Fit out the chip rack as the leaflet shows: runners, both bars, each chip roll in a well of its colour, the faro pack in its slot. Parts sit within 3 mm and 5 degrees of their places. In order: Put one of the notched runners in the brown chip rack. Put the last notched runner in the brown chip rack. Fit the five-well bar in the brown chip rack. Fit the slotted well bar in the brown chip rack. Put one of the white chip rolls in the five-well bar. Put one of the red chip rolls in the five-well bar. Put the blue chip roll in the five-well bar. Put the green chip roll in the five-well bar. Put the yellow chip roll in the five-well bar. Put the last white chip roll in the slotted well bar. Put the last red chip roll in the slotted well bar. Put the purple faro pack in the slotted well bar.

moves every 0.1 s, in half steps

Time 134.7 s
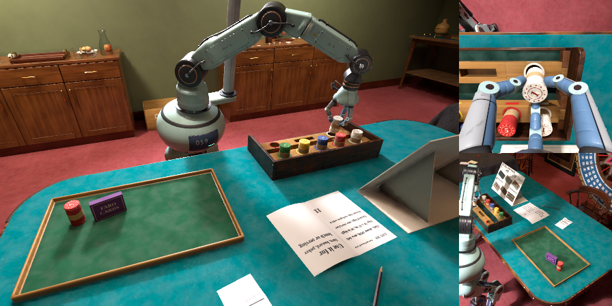C531 R612613503494598517598509480032t500475646i520512646m480512646e537517506

hold
hold
hold
R498502500t500524488i471484482m528484483
R496506501500500502500
R496508503
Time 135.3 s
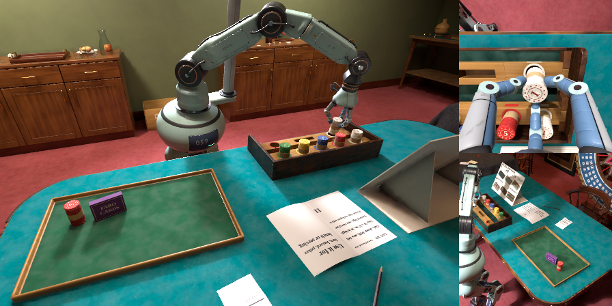C531 R612614503494598517598509480032t500475646i520512646m480512646e537518506

R496508503
R498508502
R500506498
R501504494
R502502489
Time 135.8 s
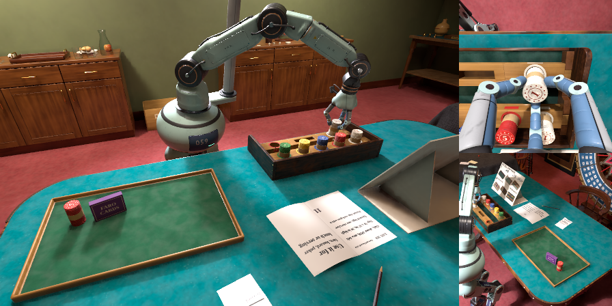C531 R612616503494598517598509480032t500475646i520513646m480512646e538519506

R501502494
R500506498
R500510502496500499500
R499510504491500497500
R499506506487500496500
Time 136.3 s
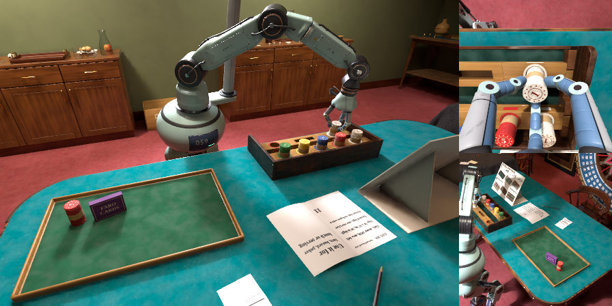C531 R612618503495599514598508480032t500475646i520512646m480512646e538519506

R497506507487500496500
R497508509487500496500
R497508509489500496500
R499506506489500496500
R499508504491500497500
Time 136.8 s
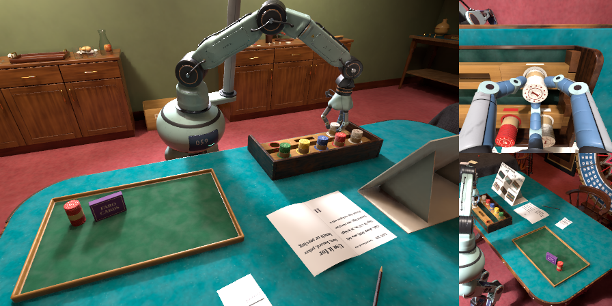C531 R611620504499600503598502479032t500475646i520513646m480512646e537515509

R499508506
R499506504498500498500
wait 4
Rt500519491i477486487m523487487
Rt500508497i490494496m509495496
Rt500499500i501500500m499500500
